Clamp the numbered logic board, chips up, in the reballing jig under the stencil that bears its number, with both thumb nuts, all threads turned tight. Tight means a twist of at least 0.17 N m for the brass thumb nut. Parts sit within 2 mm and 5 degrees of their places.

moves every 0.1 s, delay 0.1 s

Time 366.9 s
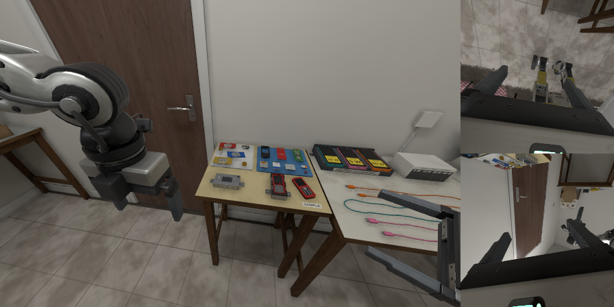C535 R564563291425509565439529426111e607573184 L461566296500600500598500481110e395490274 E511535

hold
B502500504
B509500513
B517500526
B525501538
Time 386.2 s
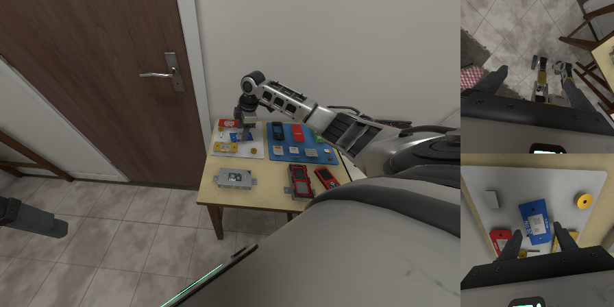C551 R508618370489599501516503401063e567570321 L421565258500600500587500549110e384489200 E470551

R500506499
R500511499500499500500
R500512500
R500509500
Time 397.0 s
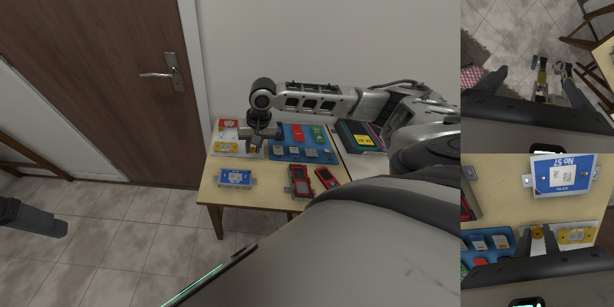C551 R515609337500600501401500487024e585552319 L421565258500600500587500549110e384489200 E470551

R491499472499451500500
R491498472499451500500
R491499473500451500500
R491503476500455500500
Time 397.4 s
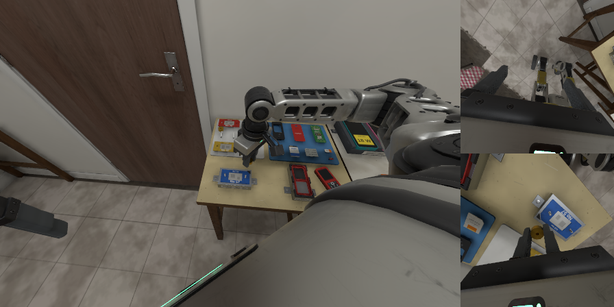C551 R511608325500600500437500422024e583552320 L421565258500600500587500549110e384489200 E470551

R492508480500463500500
R496512488500478500500
R499513496
R500508500
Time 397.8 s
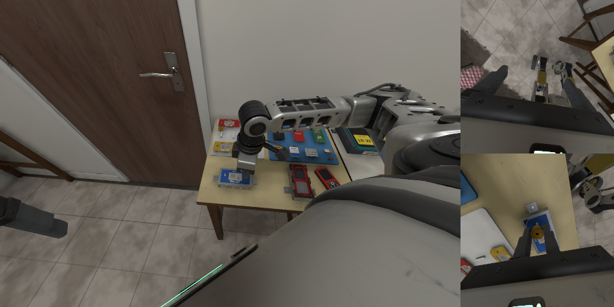C551 R508612318500600500478500403024e580554322 L421565258500600500587500549110e384489200 E470551

hold
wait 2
R501501500
R501502500
R501504500
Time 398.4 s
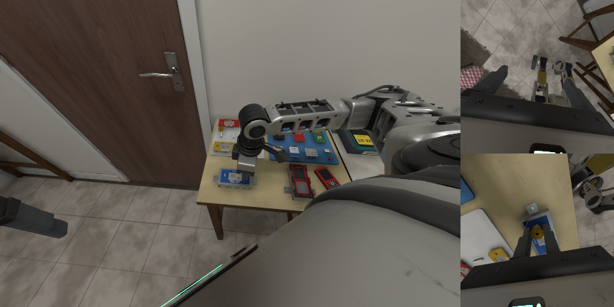C551 R508614318500600500477500403024e580555321 L421565258500600500587500549110e384489200 E470551

R500506500
R500504500
hold
hold
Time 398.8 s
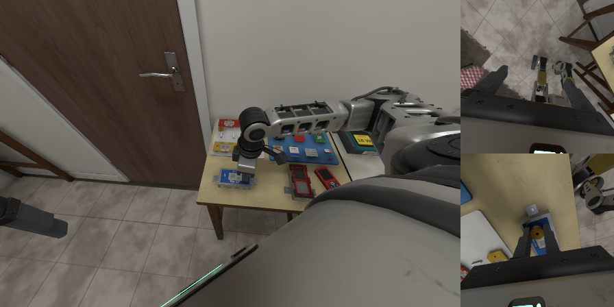C551 R508616318500600500477500403024e580556321 L421565258500600500587500549110e384489200 E470551

R500503500
R500506500
R500505500
hold
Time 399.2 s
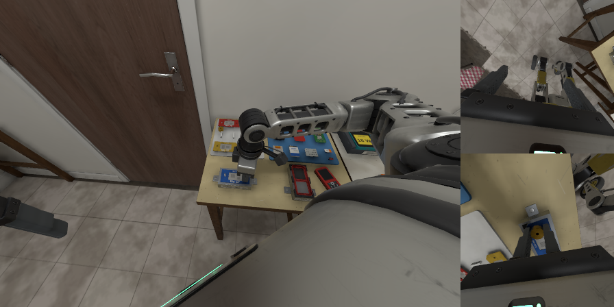C551 R508617318500600500477500403024e580556321 L421565258500600500587500549110e384489200 E470551

hold
R500501500500524500490
R500501500500548500500
R500501500500556500500
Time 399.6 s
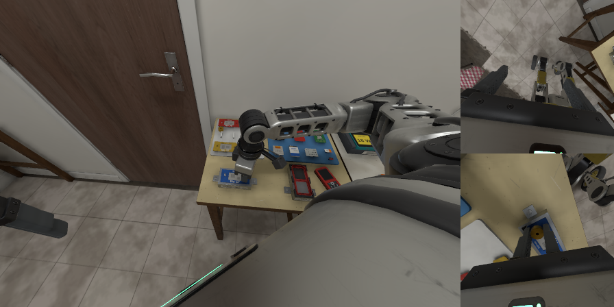C551 R508617318500600500454500411024e580557321 L421565258500600500587500549110e384489200 E470551

R500501500500557500500
R500501500500558500500
R500501500500558500500
R500501500500558500500
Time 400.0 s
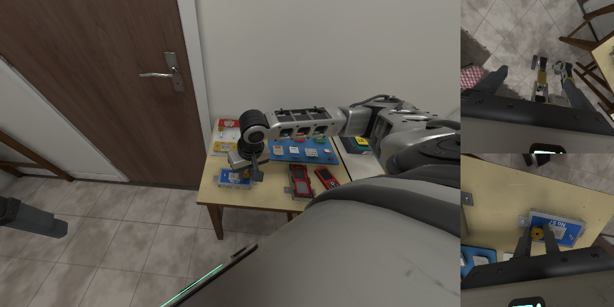C551 R508617318500600500403500477024e580559319 L421565258500600500587500549110e384489200 E470551

R500501501500558500500
R500501501500558500500
R500501500500558500500
R501501500500558500500
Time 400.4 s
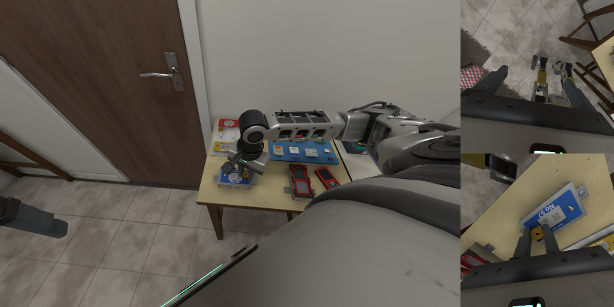C551 R508617318500600500420500560024e580563318 L421565258500600500587500549110e384489200 E470551

R501501500500557500500e501504497
R501501500500557500500
R501501500500557500500
R501500500500557500500
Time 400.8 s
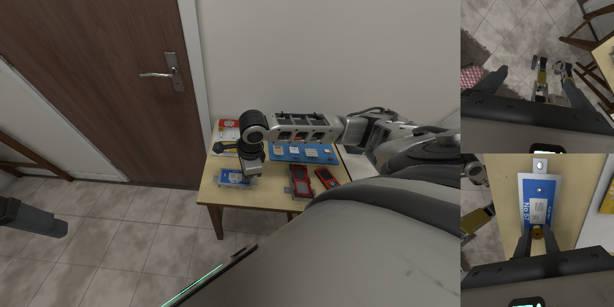C551 R508617318500600500494500600024e580565316 L421565258500600500587500549110e384489200 E470551

R501500500500558500500
R501500500500558500500
R501500500500557500500
R501500500500557500500
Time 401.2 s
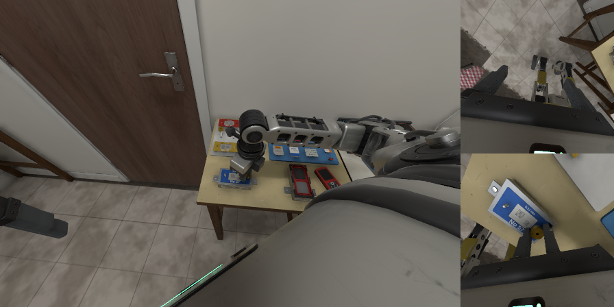C551 R508617318500600500573500569024e580569314 L421565258500600500587500549110e384489200 E470551

R500500499500557500500
R500500499500557500500
R500500499500557501500
R500500499500557500500e500503498
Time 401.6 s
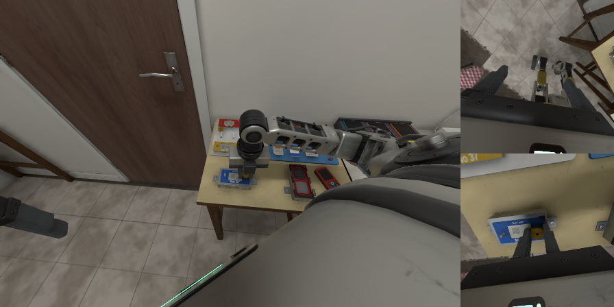C551 R508617318500600500599500489024e579575310 L421565258500600500587500549110e384489199 E470551

R500500499500557500500
R500500499500557501500
R500500499500553500500
R500500500500533500500
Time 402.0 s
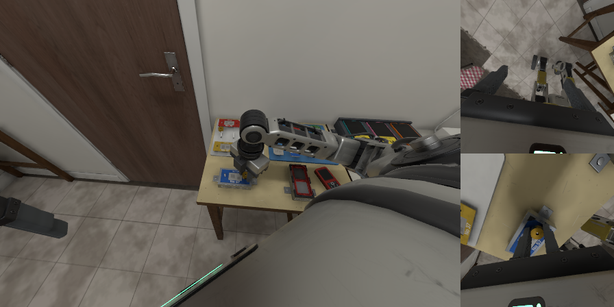C551 R508617318500600500556500417024e578578308 L421565258500600500587500549110e384489199 E470551

hold
R500500500500502500500
hold
hold
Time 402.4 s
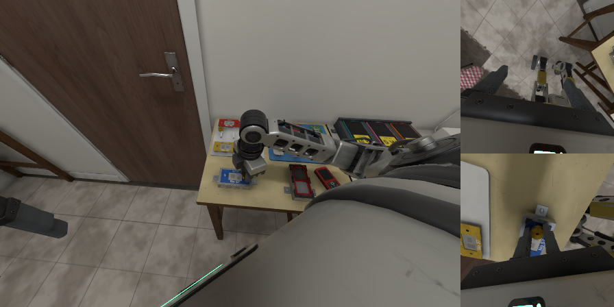C551 R508617318500600500539500408024e577580306 L421565258500600500587500549110e384489200 E470551

R500500500500476500510
R500500500500453500509e505485511
R500500500500446500500
R500500500500445500500
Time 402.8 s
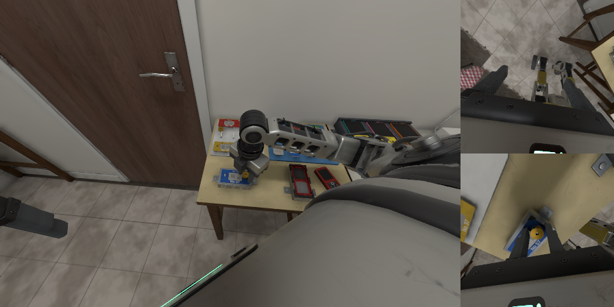C551 R508617318500600500575500434033e578577308 L421565258500600500587500549110e384489200 E470551

R500500500500444500500
R500500500500445500500
R500500500500445500500
R500500500500445500500
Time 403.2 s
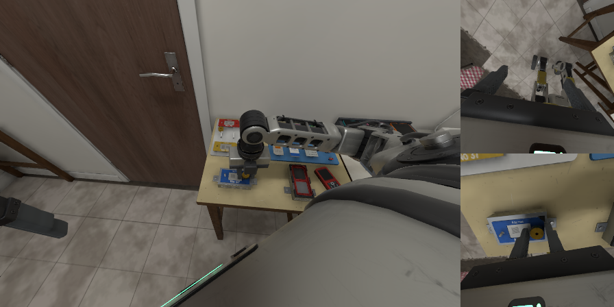C551 R508617318500600500599500512033e580572312 L421565258500600500587500549110e384489200 E470551

R500500500500445500500
R500500500500445500500
R500499500500445500500
R500499500500445500500
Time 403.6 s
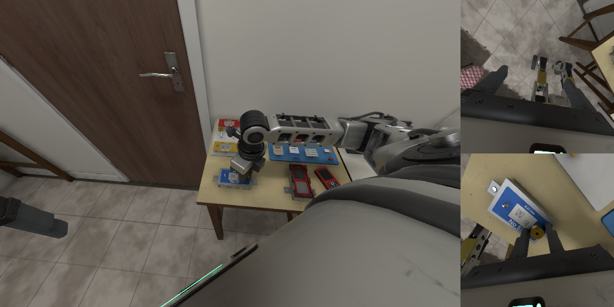C551 R508617318500600500557500582033e580568315 L421565258500600500587500549110e384489200 E470551

R500500500500444500500
R500500500500444499500
R500500500500445499500
R500500500500445500500
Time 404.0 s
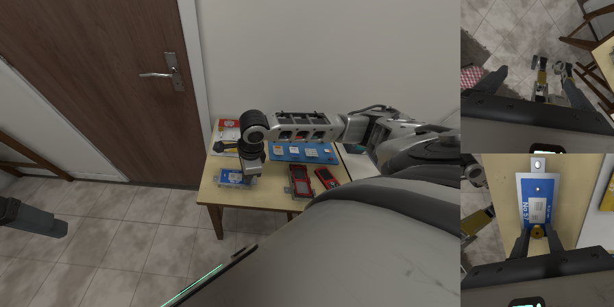C551 R508617318500600500476500597033e580564317 L421565258500600500587500549110e384489200 E470551

R500500500500445500500
R500500500500445500500
R500500500500445500500
R500500500500445500500
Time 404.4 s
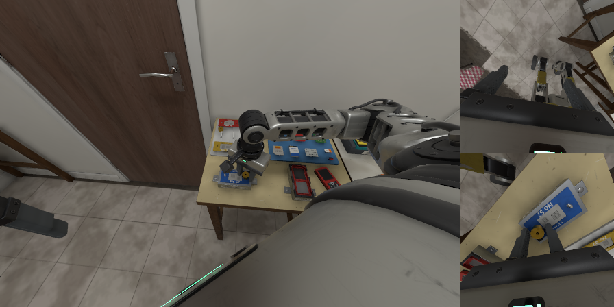C551 R508617318500600500412500547033e580561318 L421565258500600500587500549110e384489200 E470551

R500500500500445500500
R500500500500445500500
R500500500500445500500
R500500500500445500500
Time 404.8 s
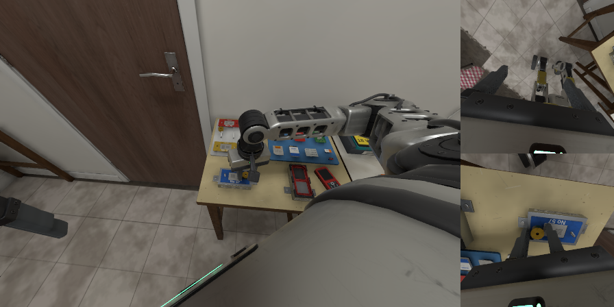C551 R508617318500600500406500466033e580559320 L421565258500600500587500549110e384489200 E470551

R500500500500444500500
R500500500500448500500
R500500500500468500500
hold
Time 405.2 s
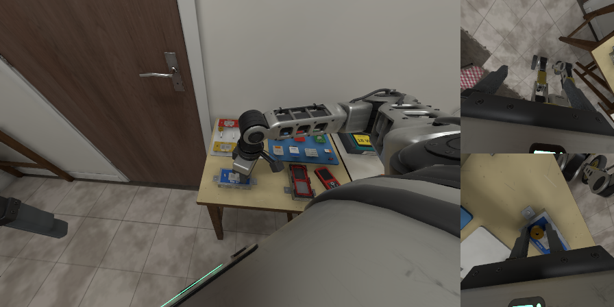C551 R508617318500600500457500410033e580556321 L421565258500600500587500549110e384489200 E470551

hold
hold
R500500500500524500468e501500500
R500500500500548500500
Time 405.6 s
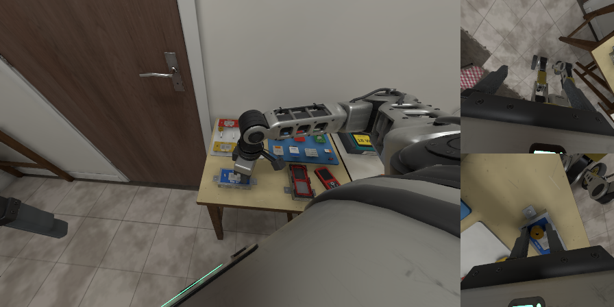C551 R508617318500600500456500410031e580556321 L421565258500600500587500549110e384489200 E470551

R500500500500557500500
R500500500500558500500
R500499500500558500500
R500499500500557500500
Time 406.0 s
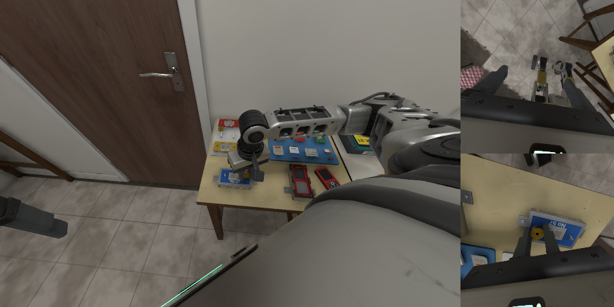C551 R508617318500600500403500475024e580558320 L421565258500600500587500549110e384489200 E470551

R500499500500557500500
R500499500500558500500
R500499500500558500500
R500499500500557500500e501503498
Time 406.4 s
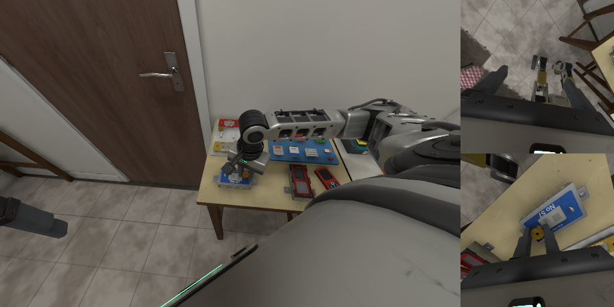C551 R508617318500600500419500558024e580561318 L421565258500600500587500549110e384489199 E470551

R501499500500557500500
R501499500500558500500
R501499500500558500500
R501499500500557500500
